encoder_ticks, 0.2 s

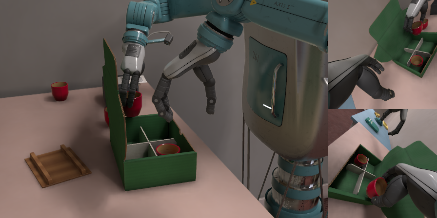R joints 85 41 -78 114 72 -58 3, 487 -59 139, 14 -1 -99, 36 93 4, 50, tips 16 14 124, 21 79 125, 4 77 125. L joints 113 68 -89 132 81 -77 49, 425 232 219, -14 4 -99, -94 30 14, 63, tips 15 -8 124, 21 -86 125, 4 -86 125. Torso joints 258. Base. Camera 653 911 525, -23 -89 -39, -97 25 0
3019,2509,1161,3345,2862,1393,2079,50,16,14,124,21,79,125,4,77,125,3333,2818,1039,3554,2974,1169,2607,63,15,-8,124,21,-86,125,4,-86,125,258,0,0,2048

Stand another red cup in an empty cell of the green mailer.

3021,2441,1158,3281,2868,1399,2053,35,16,27,122,20,71,124,4,72,124,3333,2818,1039,3554,2975,1170,2607,63,15,-7,124,21,-85,125,4,-86,125,258,0,0,2048
